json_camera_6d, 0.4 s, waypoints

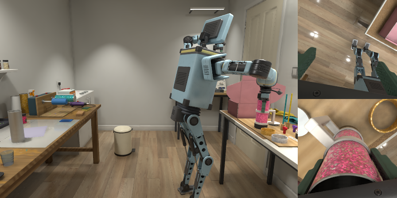R 812 74 1392, -1 98 20, -50 17 -85, 82. L 714 -442 2038, 0 98 18, 24 17 -95, 110. Base. Camera 472, 0 -98 -18
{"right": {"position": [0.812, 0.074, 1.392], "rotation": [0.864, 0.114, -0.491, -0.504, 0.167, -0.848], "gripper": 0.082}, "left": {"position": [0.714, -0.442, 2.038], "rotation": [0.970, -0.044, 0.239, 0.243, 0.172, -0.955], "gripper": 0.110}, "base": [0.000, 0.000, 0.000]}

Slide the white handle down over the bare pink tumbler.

{"right": {"position": [0.812, 0.073, 1.390], "rotation": [0.864, 0.114, -0.491, -0.504, 0.167, -0.848], "gripper": 0.094}, "left": {"position": [0.715, -0.442, 2.037], "rotation": [0.970, -0.044, 0.239, 0.243, 0.173, -0.954], "gripper": 0.110}, "base": [0.000, 0.000, 0.000]}
